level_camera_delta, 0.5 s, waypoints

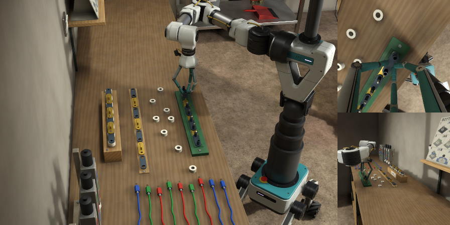R 87 1126 1618, 0 100 0, 99 0 17, 9, tips 0 -22 199, 4 3 199, -4 3 199. Base. Camera 1185, 0 61 79, 100 0 0

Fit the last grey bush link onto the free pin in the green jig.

R500513500500500500502t500514496i484490492m516491492 B500500500
